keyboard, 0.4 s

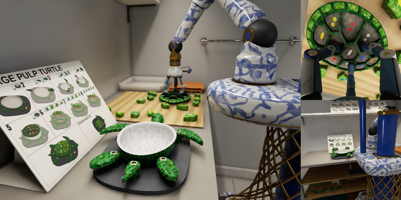R 135 295 1114, 1 100 0, -24 0 -97, 58, tips 0 -37 147, 32 19 147, -32 19 147. Base. Camera 1149, 0 29 96, 100 1 0

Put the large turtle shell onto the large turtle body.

> x30 thumb 0 12 -3 index -14 -8 -5 middle 14 -8 -5
